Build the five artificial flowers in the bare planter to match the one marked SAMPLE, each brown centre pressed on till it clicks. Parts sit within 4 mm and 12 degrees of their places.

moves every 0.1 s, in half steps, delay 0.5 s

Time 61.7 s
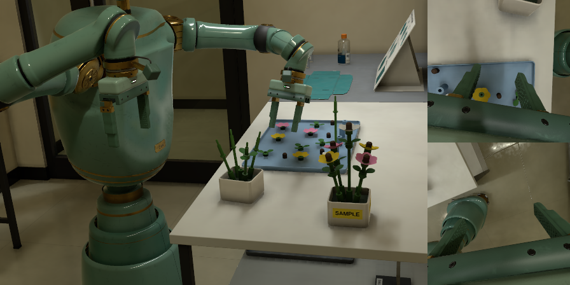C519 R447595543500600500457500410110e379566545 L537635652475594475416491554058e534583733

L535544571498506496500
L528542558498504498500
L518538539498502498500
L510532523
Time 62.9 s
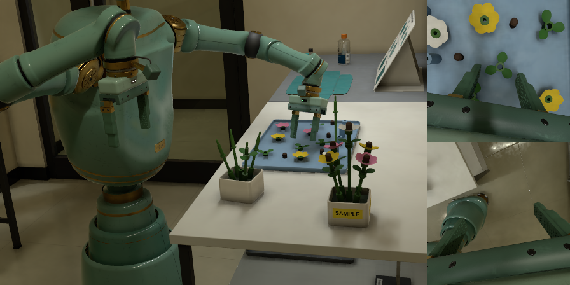C519 R447595543500600500457500410110e379566545 L555656687478594473422500562058e525592760

L498522502500502500500
L498524500
L498518500
L500508500
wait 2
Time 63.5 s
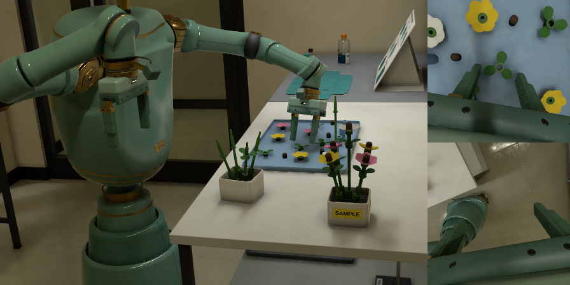C519 R447595544500600500457500410110e379566545 L554659688479594473422500563058e525594760

L498498500500500500460
L498498500500500500460
L500498502500500500460
L500500502500500500490
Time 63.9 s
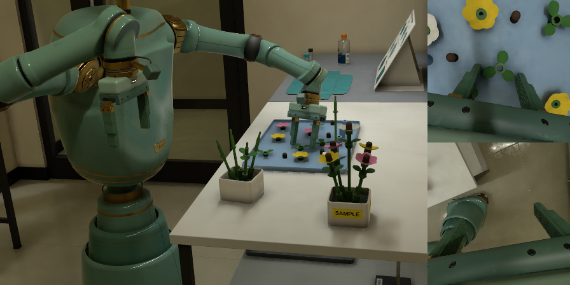C519 R447595543500600500457500410110e379566545 L554662688478594473423500563058e525595760

L500500500500500500490
L500498500500500500490
L500498500
hold
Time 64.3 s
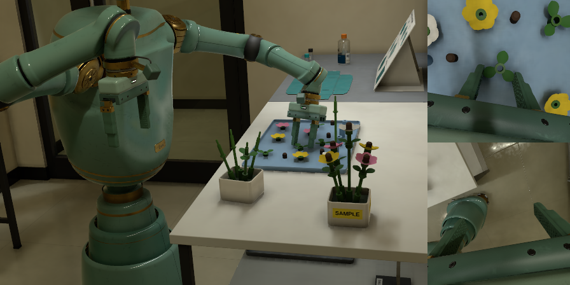C519 R447595543500600500457500410110e379566545 L554661688478594474423500563048e525595760

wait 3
L498488500
L498474500
L495462494500498500500
L493456485500498502500
L485448467501498506500
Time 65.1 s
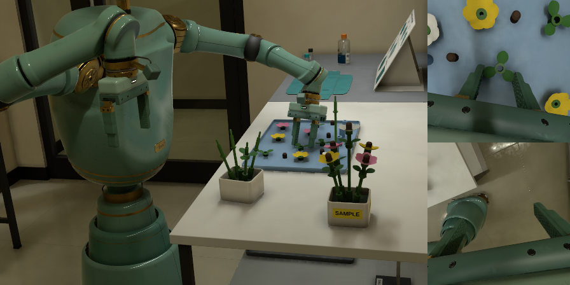C519 R447595543500600500457500410110e379566545 L554661688478594474423500563048e525595760

L477442452499496508500
L472438438499494508500
L467436429499494510500e522472458
L465438423499492510500e524472452
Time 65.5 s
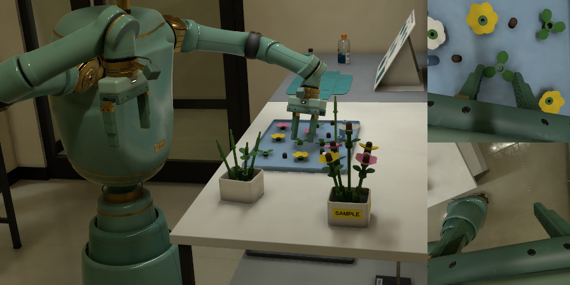C519 R447595544500600500457500410110e379566545 L553654686478594473422500562048e526592760

L462440419497492512500e521476448
L462444419497492512500
L462446417497492512500
L460448415497492512500
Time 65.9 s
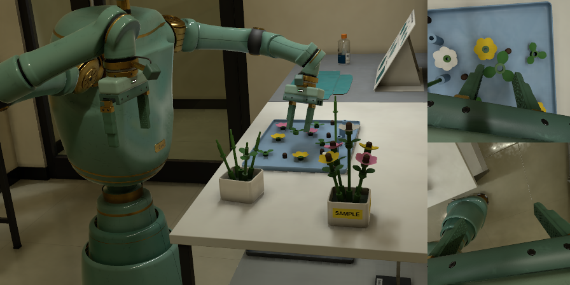C519 R447595544500600500457500410110e379566545 L548642674474592472420495559048e529587753

L460450415495492511500
L460454413495490511500
L458458414497492510500
L458462414497492510500
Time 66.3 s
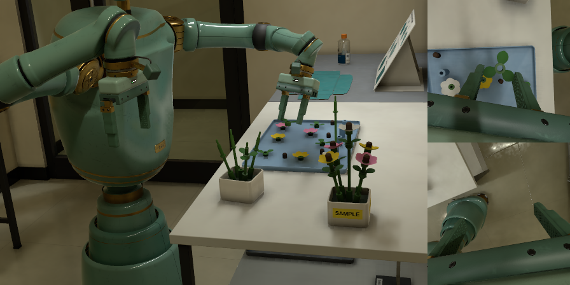C519 R447595543500600500457500410110e379566545 L541631658469590469417490555048e533583744

L460468417497492508500
L463480427497494506500
L466490439496496504500
L474506458496496504500
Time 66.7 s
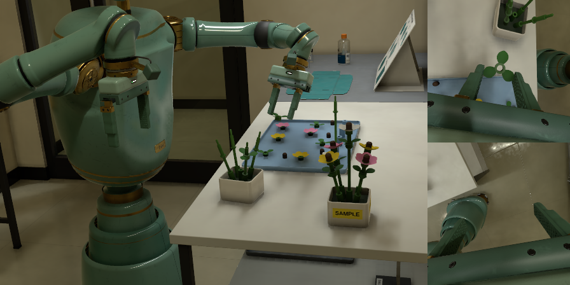C519 R447595544500600500457500410110e379566545 L532620638463586465415483549048e535579726

L481514474
L491514489
L496506496
hold
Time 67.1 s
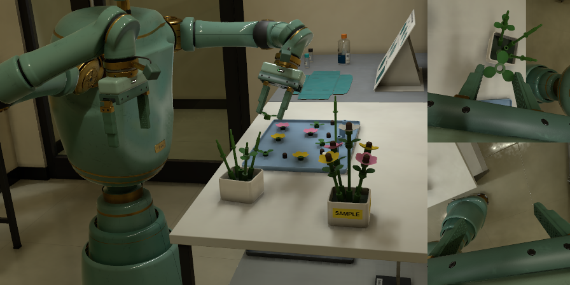C519 R447595543500600500457500410110e379566545 L525616623460584463414480546048e534577716

L498500502
hold
hold
L498508500
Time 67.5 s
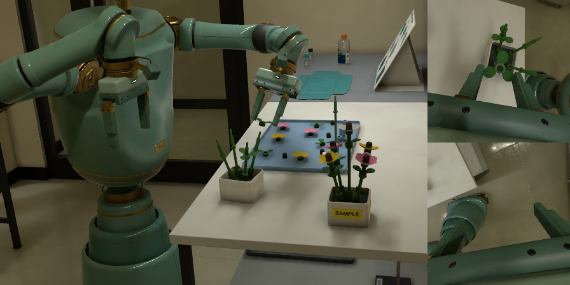C519 R447595543500600500457500410110e379566545 L521618618459583461413479545048e533579711

L494518499498500500500e500506500
L492524499
L492524499
L494520499
L496516498
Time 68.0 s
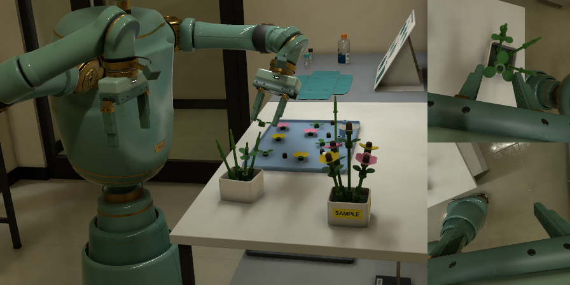C519 R447595543500600500457500410110e379566545 L521618618459583461413479545048e533579711

L496510498
L496506500
L498504500
L498504500
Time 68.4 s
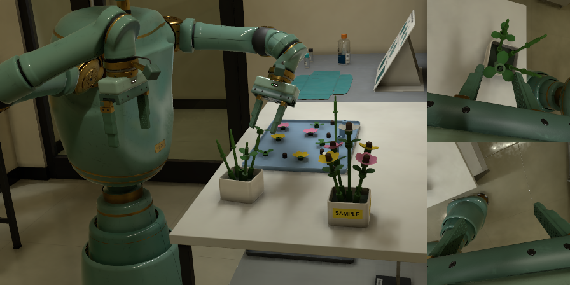C519 R447595543500600500457500410110e379566545 L520624618459582460413479545048e533582711

hold
hold
hold
L496510500
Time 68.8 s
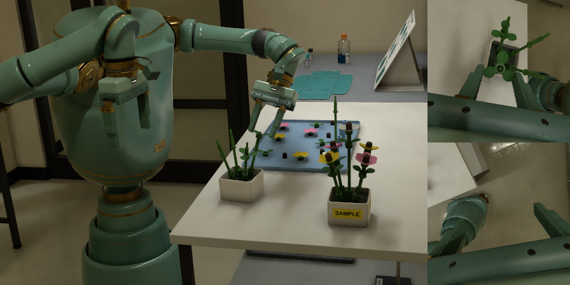C519 R447595543500600500457500410110e379566545 L519626617459582460413479545048e533583711

L494524499
L490530497
L492526497
L494516499
L496506500500500502510
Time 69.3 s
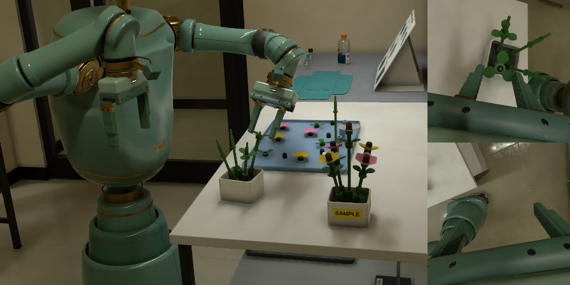C519 R447595543500600500457500410110e379566545 L519627617459582460413479545048e532584711

L498502502500500500506
L500500500
hold
hold
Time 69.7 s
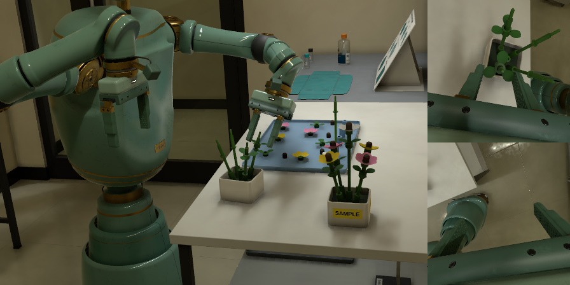C519 R447595543500600500457500410110e379566545 L517632617459582460413479545048e532587710

hold
L504486504
L507472507
L510466519500510498500
L513472535502522496500
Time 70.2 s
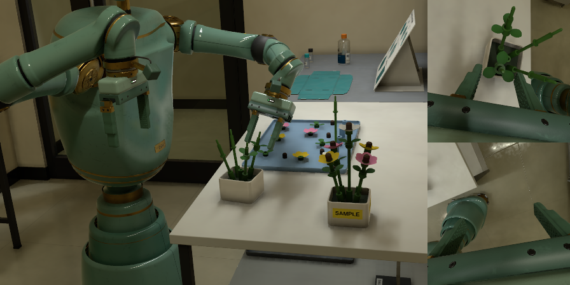C519 R447595543500600500457500410110e379566545 L517633616459582460413479545054e532587710

L513484549502532496500
L509498557501536494500
L508506560501536494500
L507510558501538494504
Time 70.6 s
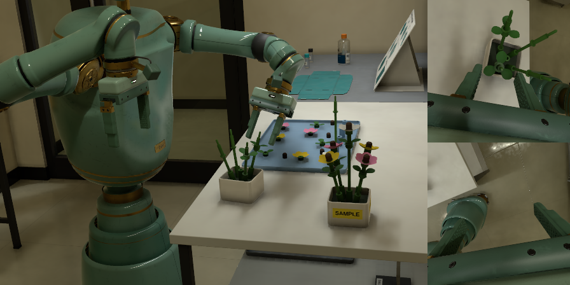C519 R447595543500600500457500410110e379566545 L518628618459582461414480548054e532585711

L507514556501538492500
L505516552501538492500
L503516550501538494500
L505516548499538494500
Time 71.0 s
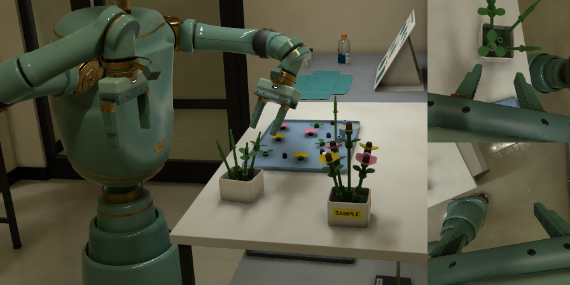C519 R447595543500600500457500410110e379566545 L521627628455584471426482564054e533584714

L504516546497536492500
L506518546497538492500
L504518544499538494500
L504520544499536494500
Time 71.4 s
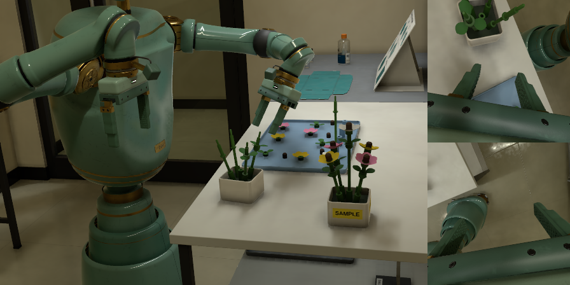C519 R447595543500600500457500410110e379566545 L522630639453587484445485582058e534584718

L506520544497536494500
L506520542495536494500
L506522542495538494500
L504522542495538494500
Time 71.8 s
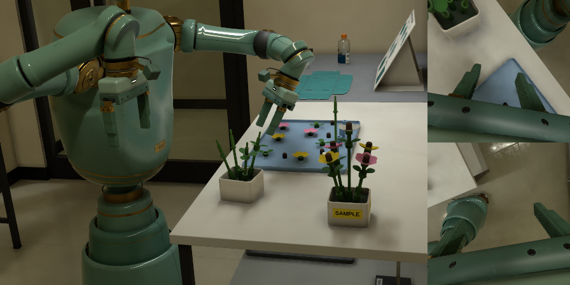C519 R447595544500600500457500410110e379566545 L523633649454589495469489595058e534586722

L504524542495536494500
L504526544495536494500
L506528544496536496500
L506532544496536496500
